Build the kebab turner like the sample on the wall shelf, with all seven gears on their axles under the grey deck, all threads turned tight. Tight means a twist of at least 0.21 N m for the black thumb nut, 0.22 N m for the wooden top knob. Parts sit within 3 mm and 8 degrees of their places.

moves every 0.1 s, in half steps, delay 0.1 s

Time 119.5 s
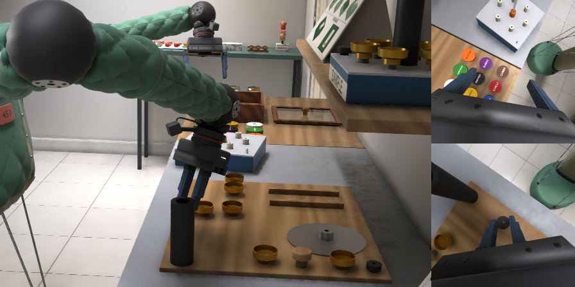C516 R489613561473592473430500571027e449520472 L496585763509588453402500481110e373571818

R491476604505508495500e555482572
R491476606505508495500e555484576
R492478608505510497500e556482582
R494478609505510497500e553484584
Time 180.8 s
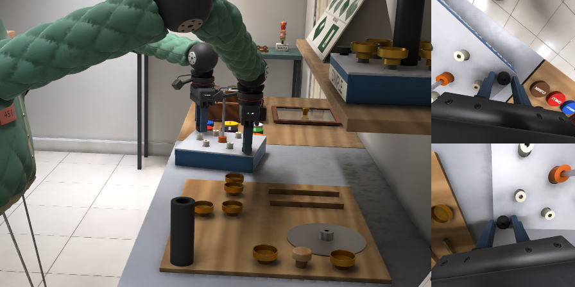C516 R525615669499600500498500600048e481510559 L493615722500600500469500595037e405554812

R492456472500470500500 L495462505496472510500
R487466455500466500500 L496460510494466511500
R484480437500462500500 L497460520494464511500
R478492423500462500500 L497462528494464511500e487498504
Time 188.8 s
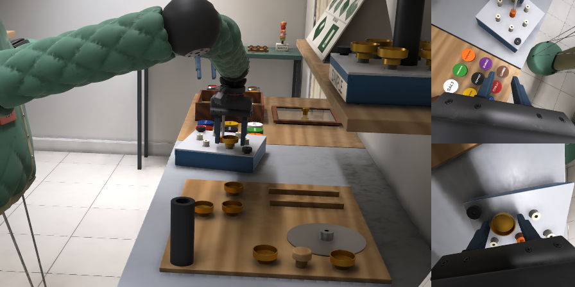C516 R514612680499600500402499519062e486521560 L496585763509588453402499481037e373570818

R497436467500520500500
R498452437500526500500
R501472407500528500500
R502492391500528500500e485488419
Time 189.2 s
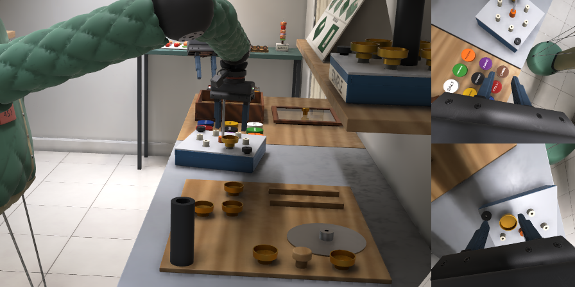C516 R514602668500600500406500535062e482514548 L496585763509588453402499481037e373570818

R501504385500528500500e484492414
R499512384500526500500e482498414
R500516387500524500500e481504418
R500520387500524500500
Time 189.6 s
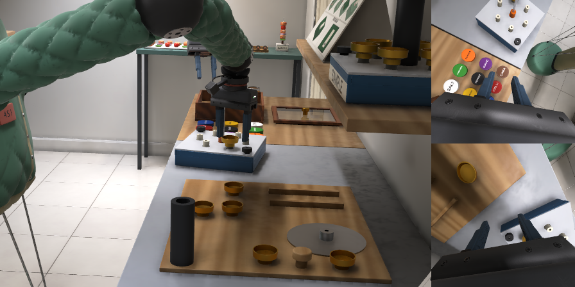C516 R515605644500600501415500553062e477512528 L496585763509588453402499480037e373570818

R500522389500524500500
R499534392498526500500
R500544403498528500500e485518443
R499546433500524502500e495518469
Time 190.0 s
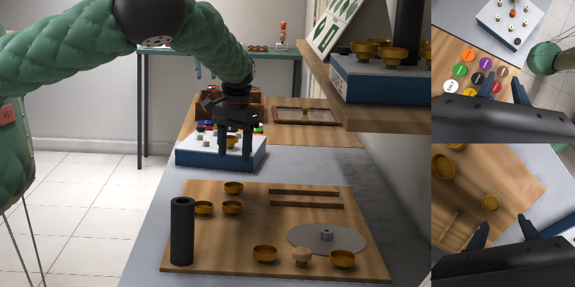C516 R515612622500600501426500568062e472514510 L496585763509588453402499481037e373570818

R500542462500520500500e504520487
R498526486
R497508495500504500500
hold
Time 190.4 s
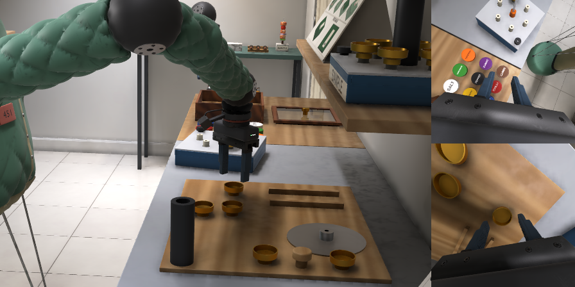C516 R515619617500600501433499574062e471516507 L496585763509588453402499481037e372570818

hold
R499508496498500500500
R501522496
R501530496
R498532498
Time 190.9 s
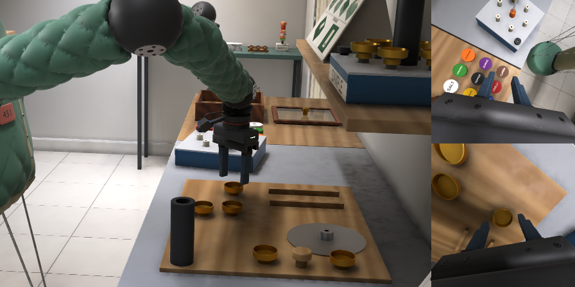C516 R515622616500600500433500574062e472518508 L496585763509588453402499481037e373570818

R498528498
R496526499
R496514499
hold
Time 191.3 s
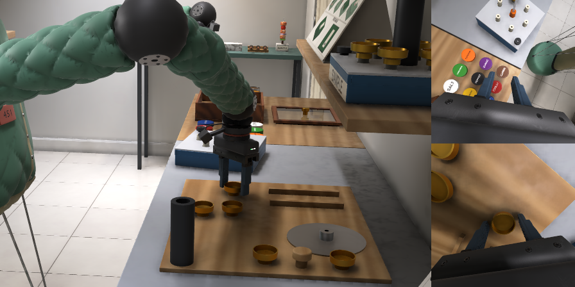C516 R515628616500600500433500574062e474521508 L496585763509588453402499481037e372570818

hold
R498496498500500500473
hold
hold
hold
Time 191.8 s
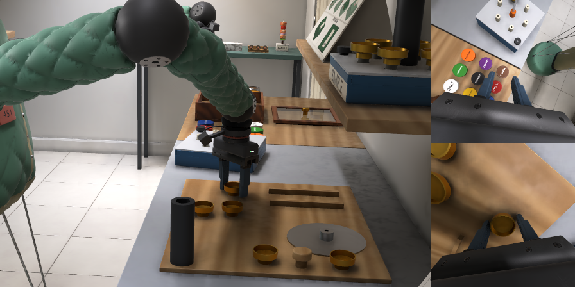C516 R515628616500600500433500574046e474521508 L496585763509588453402499481037e372570818

hold
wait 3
R500476502500504500500
R501454508500508500500e499478518
R507438532498516502500
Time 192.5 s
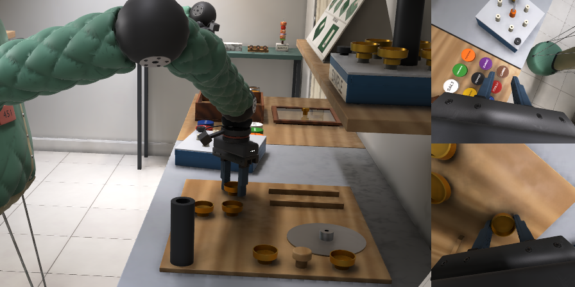C516 R516625617500600500435500576046e473518509 L496585763509588453402499481037e372570818

R513436559497522504500
R519446582497522504500
R521460593497520504500
R523470597498520502500e531498606
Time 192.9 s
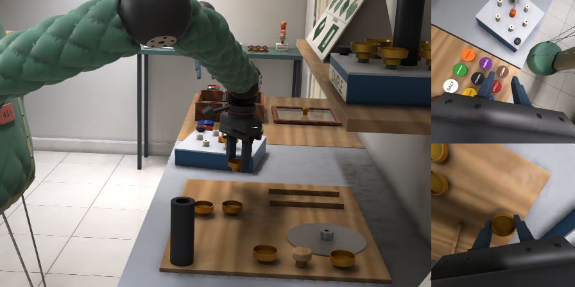C516 R519614630497600498446500584046e477513524 L496585763509588453402499480037e373570818

R522472601500520502500e529500610
R520474599500520502500
R520476603500520502500
R520480603500518502500
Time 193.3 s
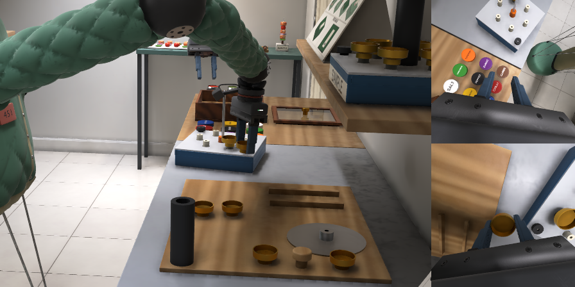C516 R524609652494600497459500591046e481512545 L496585763509588453402499481037e373570818

R518482602500516500500
R513484606500516500500
R508486603500516498500e506516612
R496496599503516494500
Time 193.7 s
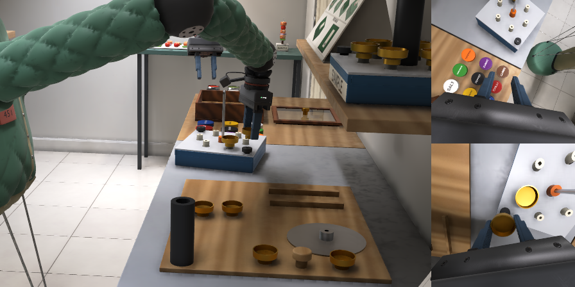C516 R528606674493600497470501595046e483514565 L496585763509588453402499481037e373570818

R489506593504514490500
R487520565504508490500
R490526535501504492500
R494518511501502494500
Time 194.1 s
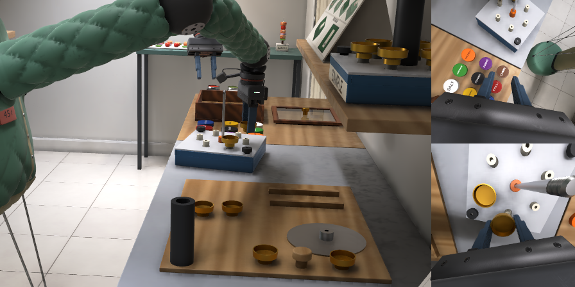C516 R526609691498600499478500598046e483515578 L496585763509588453402499481037e373570818

hold
hold
R496498497
hold
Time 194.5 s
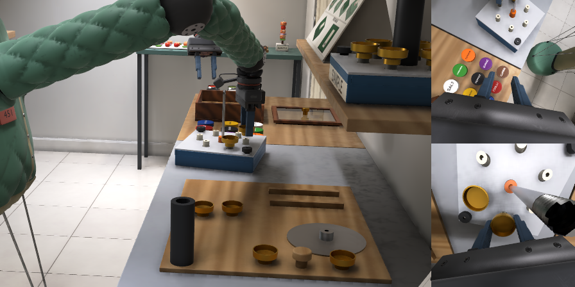C516 R526611692500600499479501598046e482515579 L496585763509588453402499481037e373570818

hold
R498502498502500500500
R498506498
R498510498
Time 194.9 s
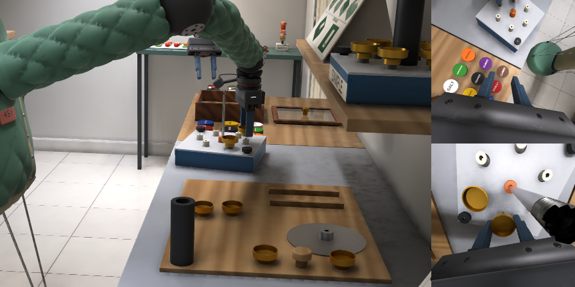C516 R526612692500600500479500598046e483516578 L496585763509588453402499480037e373570818

R498512498
R496514499
R496514499
R496508497
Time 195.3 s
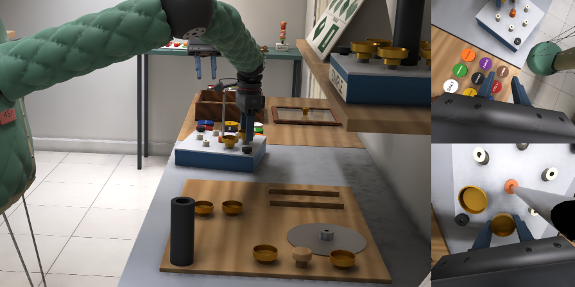C516 R526615692500600500479500598046e483518579 L496585763509588453402499481037e373570818

R498502498
hold
hold
R498502498500500500512
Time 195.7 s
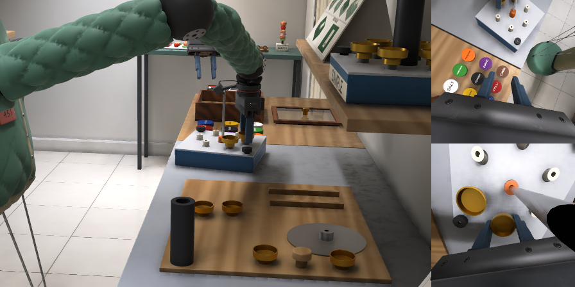C516 R526616692500600500479500598046e484518579 L496585763509588453402499481037e373570818

hold
hold
hold
hold
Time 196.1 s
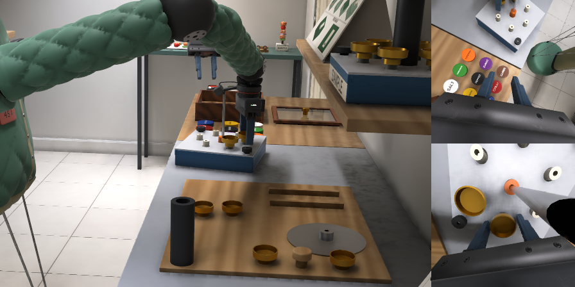C516 R526617692499600500479500598058e484518579 L496585763509588453402499481037e373570818

hold
hold
hold
R498474498500500500504
R499452496
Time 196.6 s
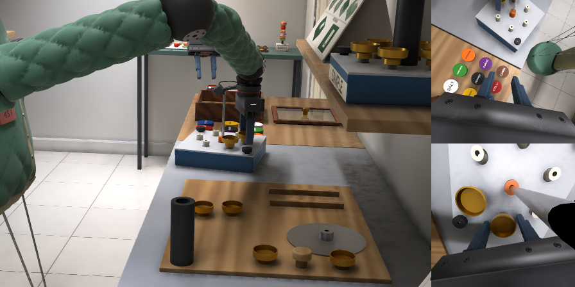C516 R526616692499600500479500598058e483518579 L496585763509588453402499481037e373570818

R501434484499502504500
R504438464498500510500
R511452433498498510500
R511470407499496508500e504498438
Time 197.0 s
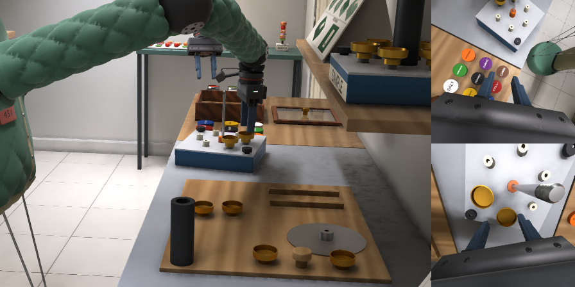C516 R526604687495600499479500598062e482514572 L496585763509588453402499481037e373570818

R506484390499494506500e500496423
R496492388499492504500
R490500387500490502500
R486504390500490500500
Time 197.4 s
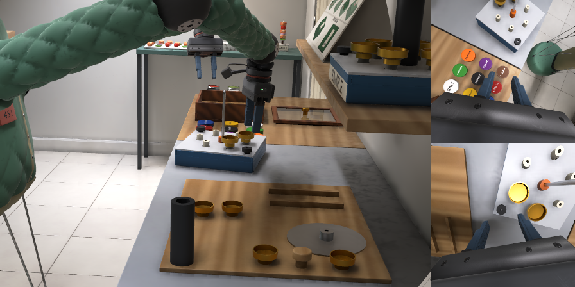C516 R527602665492600499474499597062e481511551 L496585763509588453402499481037e373570818

R483506392498490498500
R481506392498488498500e485498418
R482506390500488498500e482500414
R480506389502488498500e480506412
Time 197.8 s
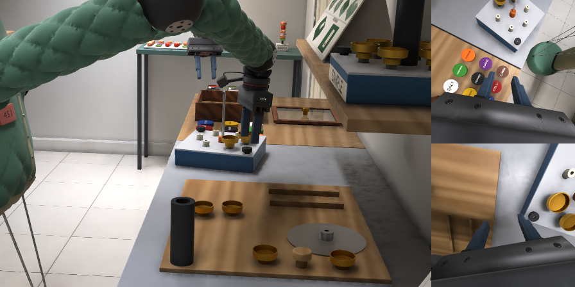C516 R524604642494600498466500594062e477509530 L496585763509588453402499481037e373570818

R478510387500490498500e476510411
R478510389500490498500e473510415
R479510393500488498500
R479510393500488498500
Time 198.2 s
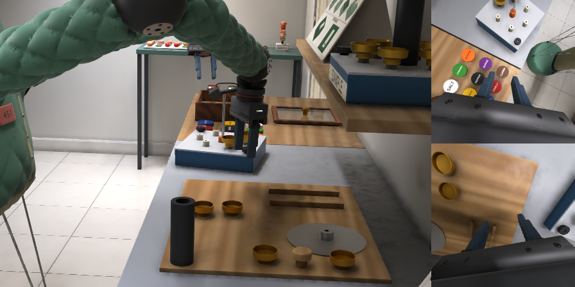C516 R520606619496600498459500591062e469509509 L496585763509588453402499481037e372570818

R479514391501488496500
R481518394503488496500e461520419
R480528397502486498500
R481536404500486498500
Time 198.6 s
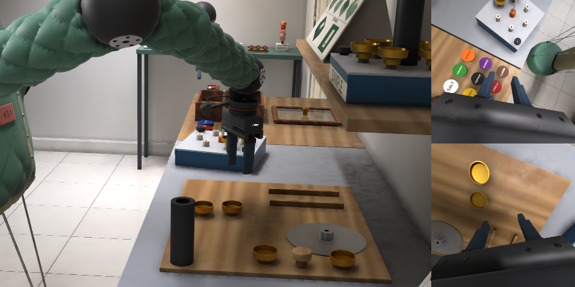C516 R516610597498600499451499587062e459513490 L496585763509588453402499481037e373570818

R485538429500488498500
R490536460500490498500
R495522483
hold
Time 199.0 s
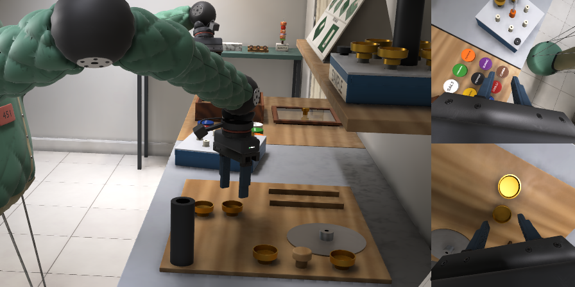C516 R514618584499600500444500583062e456518481 L496585763509588453402499480037e372570818

hold
hold
R496508499
R496522499502500498500
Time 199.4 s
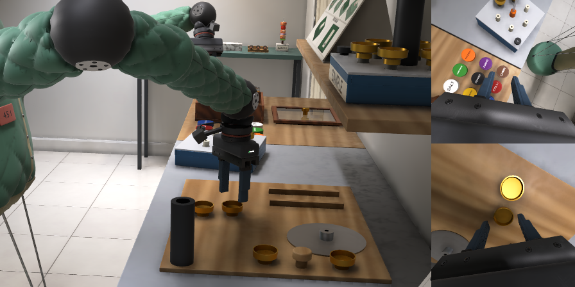C516 R514619584500600500444500583062e456519481 L496585763509588453402499481037e373570818

R498530500e516514511
R498532500
R498530500
R496526499
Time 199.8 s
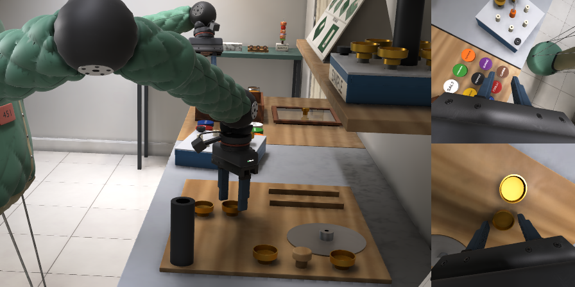C516 R514625584500600500444500583062e458521482 L496585763509588453402499481037e372570818

R498512500
hold
R498498498
hold
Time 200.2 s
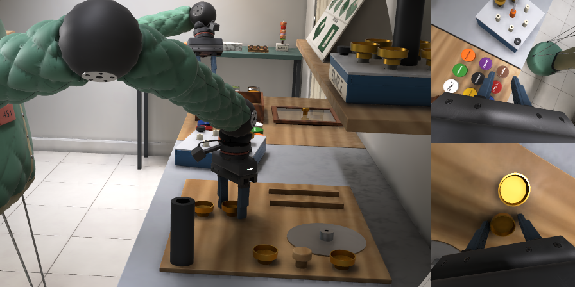C516 R514628584500600501444500583062e458522482 L496585763509588453402499481037e372570818

R498498498500500500474
hold
hold
hold
hold
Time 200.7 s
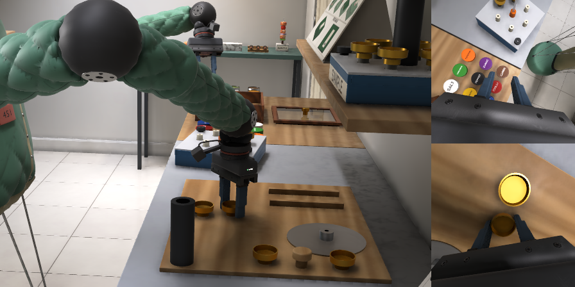C516 R514628584500600500444500583047e458522482 L496585763509588453402499481037e372570818

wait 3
R499476504500498500500
R502454514
R507442542498496502500
R513444571495494503500e541474574
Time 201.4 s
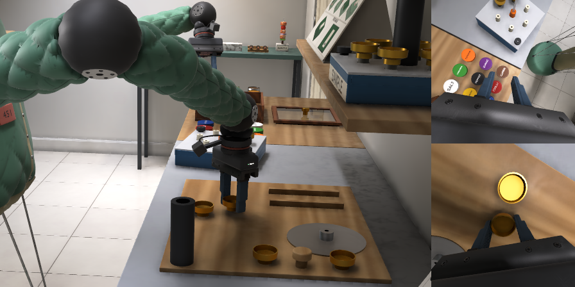C516 R514623587500600500443500582047e459519485 L496585763509588453402499481037e372570818

R521454595497494506500e554476594
R524464603497494504500
R524474603497494504500
R520478601498494502500
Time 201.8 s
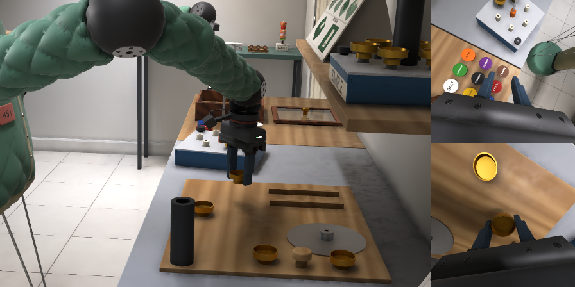C516 R519614607497600497439500579047e469515504 L496585763509588453402499481037e373570818

R520480603500494502500e550504605
R522482603500494502500e547506611
R523484609497496504500e544512615
R521486605498496502500e540516614
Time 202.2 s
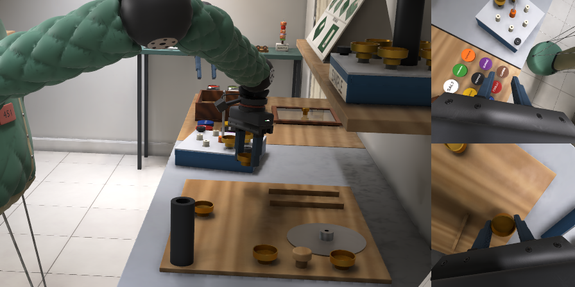C516 R524611629494600495436500577047e478515525 L496585763509588453402499481037e373570818

R521486605498494502500e536518613
R521482607500494502500e532520615
R519484606500494502500e527524618
R517486604498494502500
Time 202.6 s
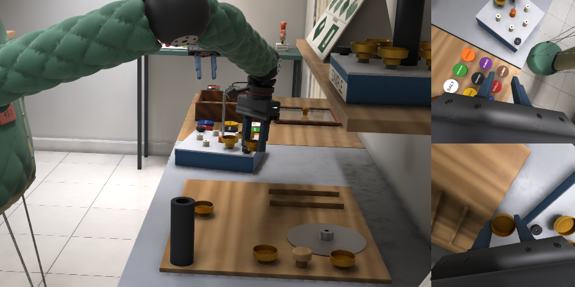C516 R529608652492599493433500574047e483517547 L496585763509588453402499481037e373570818

R515486606498494500500
R513486607500494500500
R507486608500492500500
R500486609502490498500
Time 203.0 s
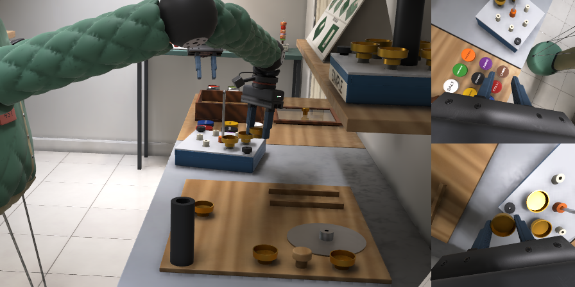C516 R532606674491599492430500571047e486521569 L496585763509588453402499480037e373570818

R488488610503488496500
R475492605505486495500e491520604
R456502596509484493500
R444512582512482490500
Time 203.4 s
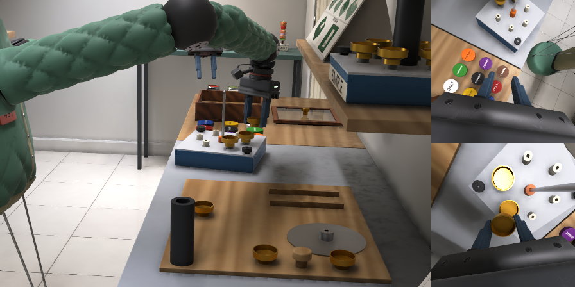C516 R530605697494600493423500564047e484523587 L496585763509588453402499481037e373570818

R450526557512482490500
R467528529511486494500
R484520510507492497500
R494506501
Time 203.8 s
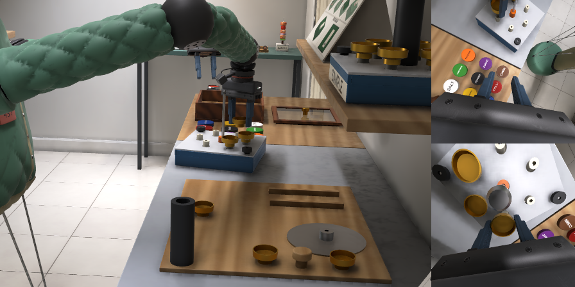C516 R521610708500600500417500555047e484524589 L496585763509588453402499481037e373570818

hold
hold
R498502498
R498506498
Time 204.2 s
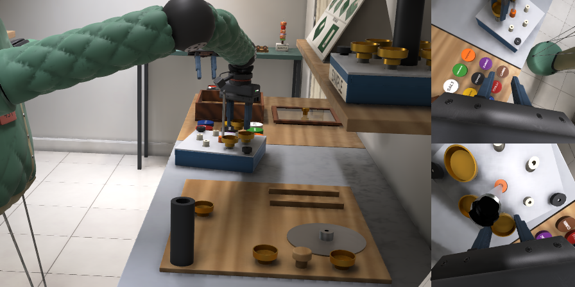C516 R521611708500600500416500555047e484525590 L496585763509588453402499480037e373570818

R498510498
R498512498
R498514498
R498514498
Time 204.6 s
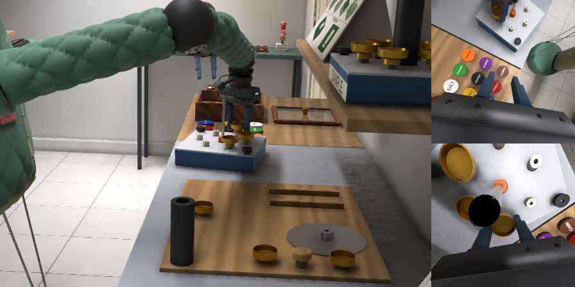C516 R521614708500600500416500555047e484526590 L496585763509588453402499481037e373570818

R498514498
hold
hold
R498506498
